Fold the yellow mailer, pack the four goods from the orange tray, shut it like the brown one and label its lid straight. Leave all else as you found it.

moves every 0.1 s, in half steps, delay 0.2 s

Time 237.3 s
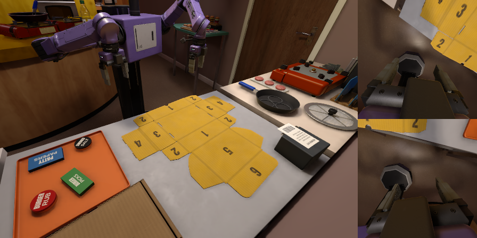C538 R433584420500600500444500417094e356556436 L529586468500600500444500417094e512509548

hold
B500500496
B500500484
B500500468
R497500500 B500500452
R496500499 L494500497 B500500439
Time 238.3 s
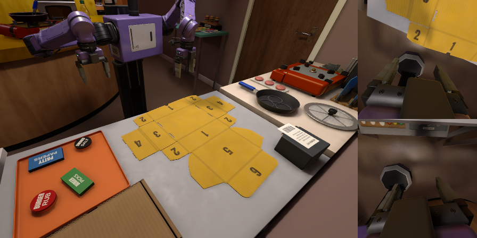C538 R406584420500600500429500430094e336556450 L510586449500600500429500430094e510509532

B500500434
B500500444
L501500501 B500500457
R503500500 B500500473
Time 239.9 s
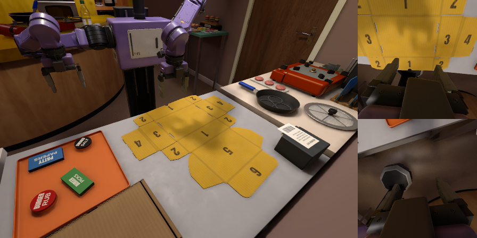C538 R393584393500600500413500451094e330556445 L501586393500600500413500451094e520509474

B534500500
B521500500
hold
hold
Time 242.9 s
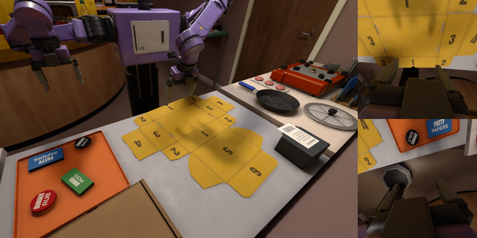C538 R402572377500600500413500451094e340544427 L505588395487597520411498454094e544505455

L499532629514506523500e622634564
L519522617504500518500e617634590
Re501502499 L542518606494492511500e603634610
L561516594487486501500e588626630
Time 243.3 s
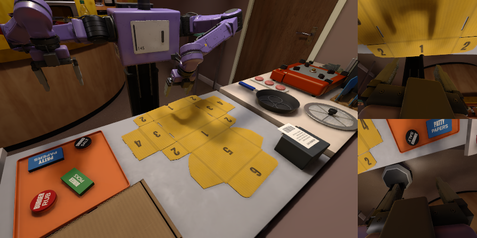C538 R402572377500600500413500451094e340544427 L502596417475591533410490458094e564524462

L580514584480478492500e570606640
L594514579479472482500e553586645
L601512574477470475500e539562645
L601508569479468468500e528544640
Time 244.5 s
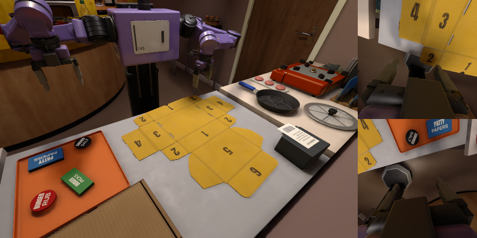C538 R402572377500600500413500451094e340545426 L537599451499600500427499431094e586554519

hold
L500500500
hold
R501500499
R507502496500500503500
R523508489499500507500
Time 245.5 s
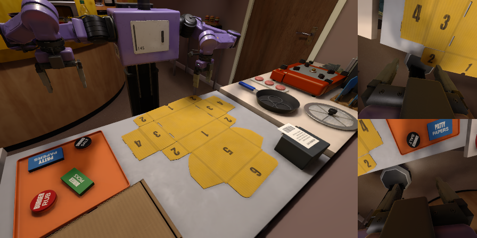C538 R406573375496600499413496451094e342542423 L537599451500600500428500431094e586554519

R648582498497490500500e583488391
R660592517499486493500e593510398
R657592534501486487500e590530415 Le499502499
R637580543504488484500e579538434
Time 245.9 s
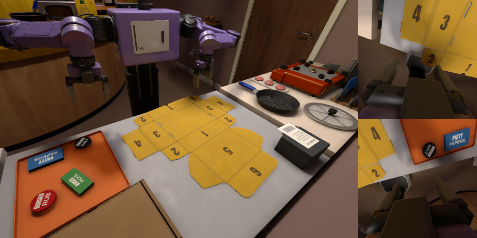C538 R428585372491600497415491448094e352535406 L537599451500600500428500431094e586554519

R606562543506490486500e562536454
R568538531506494489500e539528474
R534518517e517512489
R511506506e501506499
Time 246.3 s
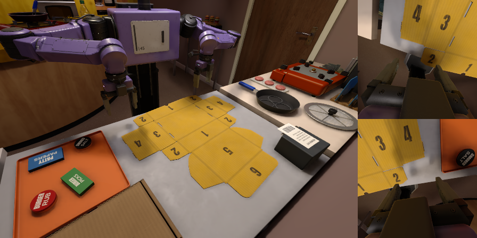C538 R449598379498600499418498443094e367541393 L538599451500600500428500431094e586554519

hold
hold
hold
R500506500500500500460 L500506500500500500460
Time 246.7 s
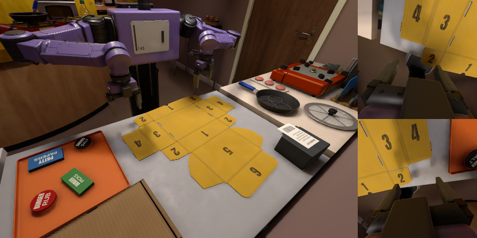C538 R452599380500600500419500442094e369542392 L537599451500600500428500431094e586554519

R500514500500500500460 L500514500500500500460
R500524500500500500460 L500524500500500500460
R503534500499500499460 L501534499500500500460
R503544500499500499460 L503546500500500500460
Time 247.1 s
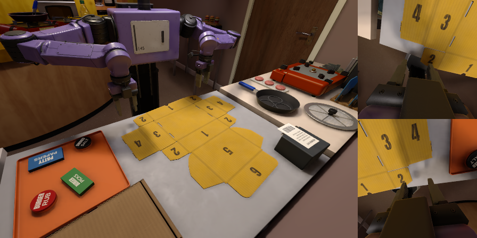C538 R452601380500600500419500442044e369543392 L537600451500600500428500431054e585554519

R503554500499500499485 L503554500500500500486
R501558499 L503558500
R501558499 L501558499e492526506
R501554499 L501554499
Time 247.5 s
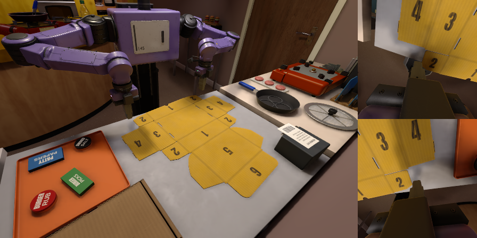C538 R452608380500600500419500442000e369545392 L538608451500600500428500431000e585556520

R501546499 L500546500
R500536500 L501536499500500500500
R500524500 L500526500
R500514500
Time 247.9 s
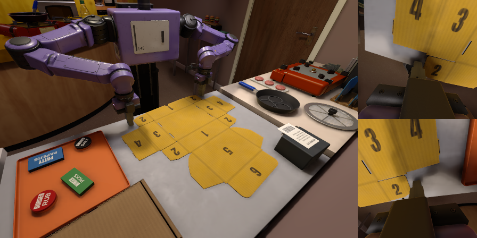C538 R453617380500600500419500442000e371548392 L538617451500600500428500431000e584560521

R500510500
hold
hold
R509506506e507512499 L494508494
R514502511 L489504489
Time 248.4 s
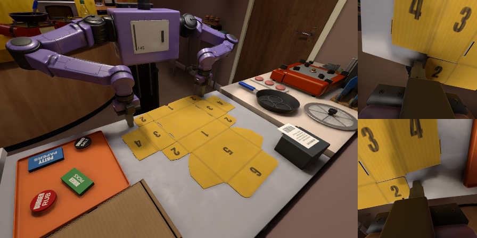C538 R453618380501600499419500442000e371548391 L538618451500600500428500431000e583561521

R520502514 L483504486
R520502514 L483502483
R513500507 L486502486
R507500504
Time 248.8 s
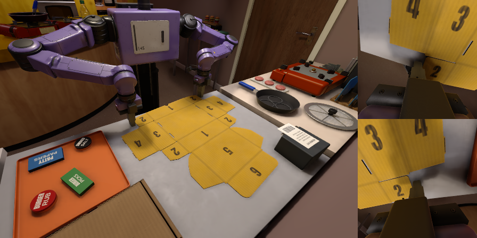C538 R455618382500600499419500442000e372549391 L537618450500600500428500431000e583562520

R501500510501502499500 L497500494499504501500
R497498520501506499500 L500500494499506501500
R490498535501512499500 L506500494499512501500
R486498548501516499500 L510500496499514501500
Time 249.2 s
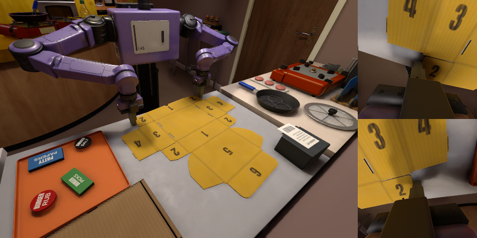C538 R455618383500600499419499442000e373550390 L536618449501600501427501432000e583562518

R485498558501518499500 L514500497499518501500
R485500561501518499500 L514500497499518501500e500502514
R489500554501516499500 L511500497499516501500
R492498542504514499500 L506500497500510503500
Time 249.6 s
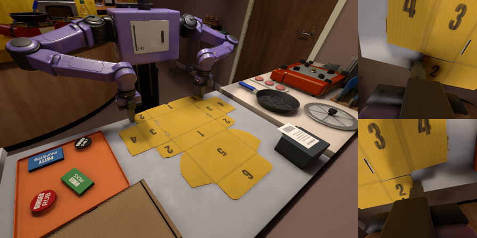C538 R452618390500600499414499449000e370549392 L538618449501600501421501439000e583562519

R497496528507508499500 L501496499501506504500
R502492516510504501500 L497494497506502508500
R504488507518502507500 L494488497514500514500
R504486504530500513500e527504484 L493486496524500518500
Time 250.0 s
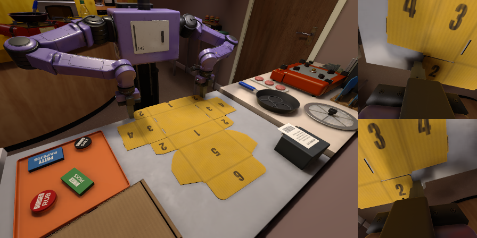C538 R450618396499600500411499455000e368548393 L540618449500600502417501444000e583562520

R507484504535500515500 L493482496530500521500
R510480504535498513500 L491480494528502522500
R514472506527488507500 L489472492520512520500
R518464510516480498500 L482464490507520516500
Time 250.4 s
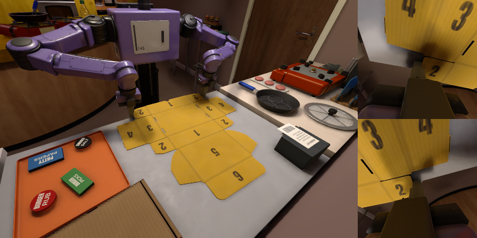C538 R450616396491599514411498455000e371548391 L540616449492599515417502444000e584562516

R523460514510482484500 L476458487492518517500e501496496
R524458515507492470500 L472458486478508523500e500502528
R530462518507500459500 L467464485469500526500e502496547
R534468522505502455500 L462470482465498527500e503490554
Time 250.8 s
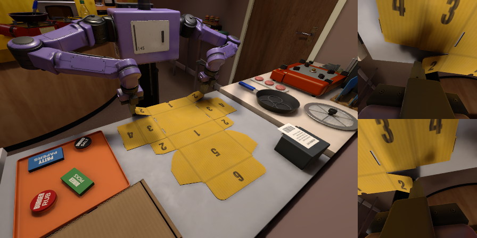C538 R452610397490597522415504447000e375547389 L538610447485597520412496452000e584560511

R541478527504504453500 L456478479462496527500e502480549
R544486527503504455500 L453484473462494524500e503478545
R547490527496508462500 L453488471465492516500e503480531
R550492529490508470500 L449492469469492506500
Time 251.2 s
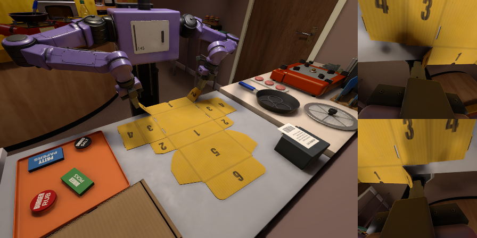C538 R458605401515596525419527448000e367546393 L532606444470596500415474454000e584559519

R554496531490510482500 L446496469480492500500
R555502532494510492500 L445502471489492500500
R554510531 L446512469497492500500
R553520529500504500500e554526471 L447520471
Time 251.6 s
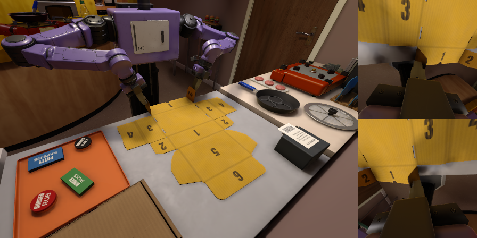C538 R466604406532593520421537451000e365547395 L524604439467593483418463455000e584558521

R548526528e552530476 L452528472
R547532527e549530478 L453532473
R545534528e549530481 L455534475
R544534527e549528484 L455534475
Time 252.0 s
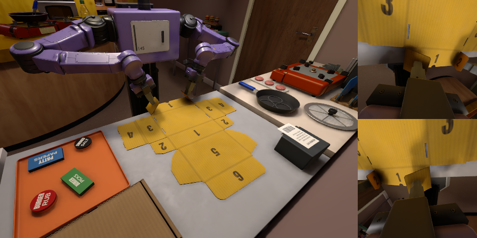C538 R475608411532593519420537453000e373551391 L515608434468593482420463453000e583563512

R537534522e542526488 L462534479
R527530515e531522494 L472530486
R513506507499500501500 L487506493500500500500
R500474500497500503500 L500472500501500496500e501494487
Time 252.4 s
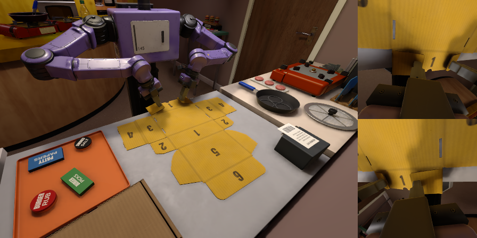C538 R482613415532593519420537453000e382556388 L508614430468593482420463453000e580569504

R489432494494498509500 L511434506503502491500e508472477
R483406486492498511500 L520406506506502489500e514454469
R481396465492498514500 L540396497508504486500e518438465
R484406439492498514500 L561406484510504484500
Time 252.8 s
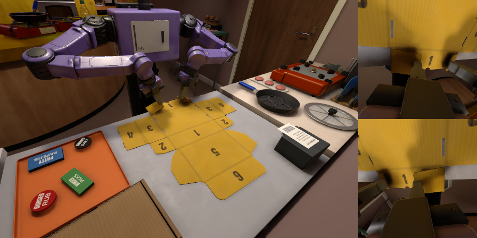C538 R482608415530594517419534452000e384555387 L508608430470594483419466453000e579569502

R490436408492496514500 L585436463510504484500
R494468387490496516500e513474493 L600468447508504483500e508466486
R495496374490496516500e517490494 L611496438507502484500e501482487
R495510371490496516500e521498493 L616512440507502484500e497494486
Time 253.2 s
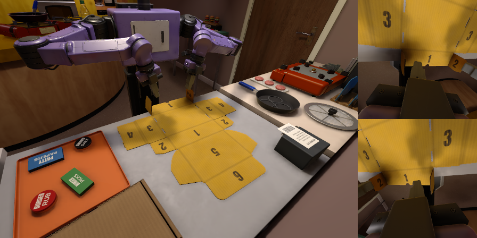C538 R480594404522597512418525449000e385545385 L518594427478597488415475453000e582559497

R492520371490498516500e524502493 L617522441507502484500e496496484
R491526373490498516500e527504493 L616528446508504483500e494500480
R489532371490498516500e530506493 L616530446508504483500e491502475
R489534371490496516500e535508493 L616532446508504483500e489506472
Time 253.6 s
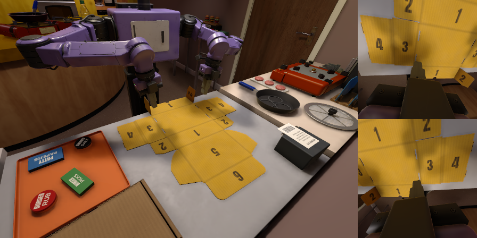C538 R479595383513599508417515446000e388544384 L538596417487599493413485454000e582557495

R489534371489496514500e540510491 L616534446507504484500e486506466
R488536376489498514500e544512493 L613538446507502484500e483508463
R491550387e541520495 L602550451504502487500e481518468
R492564405494498506500e538528498 L586564458e480526472
